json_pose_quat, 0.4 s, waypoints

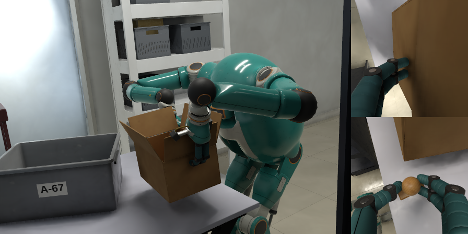R 407 48 837, 18 57 -80, 96 -30 0, 22, tips 0 -19 145, 12 20 147, -12 20 146. L 528 334 924, -11 -42 -90, -8 -90 43, 0, tips 0 9 145, 12 -8 146, -12 -8 146. Camera 1057 1126 1295, -50 -83 -25, -84 53 -8
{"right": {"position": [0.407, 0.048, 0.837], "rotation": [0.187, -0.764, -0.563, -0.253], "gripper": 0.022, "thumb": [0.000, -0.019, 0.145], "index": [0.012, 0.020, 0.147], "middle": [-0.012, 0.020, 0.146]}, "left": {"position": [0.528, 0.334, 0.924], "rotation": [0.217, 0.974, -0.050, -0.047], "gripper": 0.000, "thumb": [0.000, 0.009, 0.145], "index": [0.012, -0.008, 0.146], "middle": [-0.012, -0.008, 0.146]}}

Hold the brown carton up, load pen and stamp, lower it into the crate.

{"right": {"position": [0.406, 0.042, 0.889], "rotation": [0.185, -0.763, -0.564, -0.256], "gripper": 0.007, "thumb": [0.000, -0.013, 0.143], "index": [0.012, 0.014, 0.145], "middle": [-0.012, 0.015, 0.145]}, "left": {"position": [0.527, 0.332, 0.926], "rotation": [0.219, 0.973, -0.051, -0.047], "thumb": [0.000, -0.009, 0.135], "index": [0.012, 0.005, 0.140], "middle": [-0.012, 0.006, 0.139]}}
